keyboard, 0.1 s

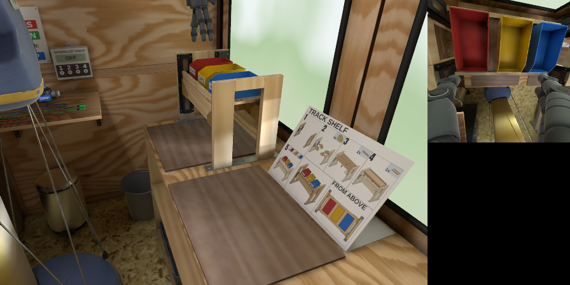R -57 204 1322, 5 99 -16, 35 -17 -92, 152, tips 0 -92 176, 15 91 178, -15 91 178. Base. Camera 661, 0 48 88, 100 0 0

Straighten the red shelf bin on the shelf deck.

esc
